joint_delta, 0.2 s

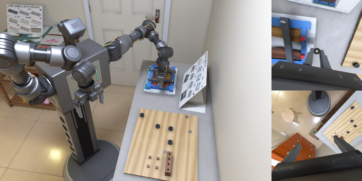R joints 161 17 -125 122 -43 52 -163, 364 -130 494, 0 0 -100, 0 100 0, 110. L joints 93 103 -115 122 -72 -12 -45, 227 569 110, 1 1 -100, 45 -89 0, 22. Torso joints 802. Base. Camera 1041 -512 1282, -52 52 -67, 71 70 -1

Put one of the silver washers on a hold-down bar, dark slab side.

R499500500502500498501500 L455610519516523493400491 T501 B500500500
